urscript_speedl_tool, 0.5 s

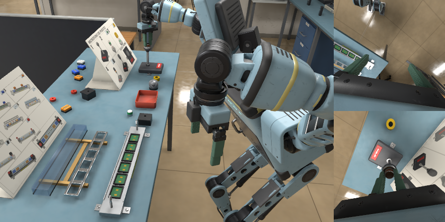R -102 577 1597, -2 100 0, -78 -1 -62, 24. L 95 430 523, 0 100 0, 28 0 -96, 110. Base. Camera 1604, 1 55 84, 100 -1 0

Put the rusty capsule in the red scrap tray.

speedl(in_tool([0.006, 0.006, -0.044, 0.00, 0.00, 0.00]), a=5) # right
rq_move(223) # right
speedl(in_tool([0.000, 0.000, 0.000, 0.00, 0.00, 0.00]), a=5) # left
rq_move(0) # left
set_base([0.000, 0.000, 0.000])
